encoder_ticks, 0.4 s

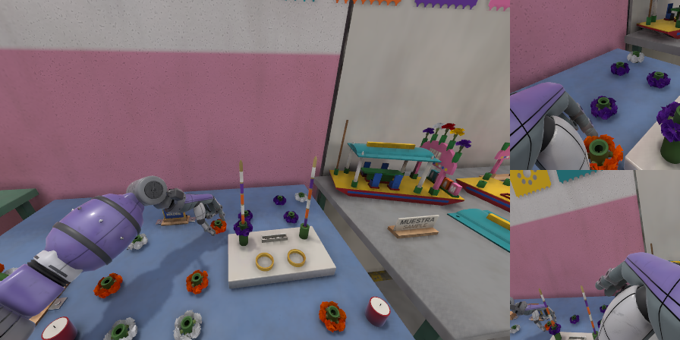R joints 127 119 -51 110 -34 72 -160, 311 -366 409, 17 76 -63, 98 -5 21, 96, tips 15 -12 123, 21 106 124, 4 106 125, -13 107 122. L joints 93 28 -48 71 80 -62 8, 652 60 56, -20 -46 -87, -90 44 -3, 26, tips 15 -17 124, 15 -74 125, 7 -44 68, -10 -40 61. Torso joints 295. Base. Head -6 26. Camera 212 -10 448, 90 -9 -43, -10 -99 0
3489,3401,1466,3303,1665,2865,232,96,15,-12,123,21,106,124,4,106,125,-13,107,122,3110,2371,1498,2857,2961,1347,2143,26,15,-17,124,15,-74,125,7,-44,68,-10,-40,61,295,0,0,2048,1980,2341

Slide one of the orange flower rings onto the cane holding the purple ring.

3489,3401,1466,3304,1665,2866,232,96,15,-12,123,21,106,124,4,106,125,-13,107,122,3222,2380,1503,2904,2982,1252,2238,11,15,-24,123,16,-68,125,7,-44,65,-10,-41,59,295,0,0,2048,1980,2342
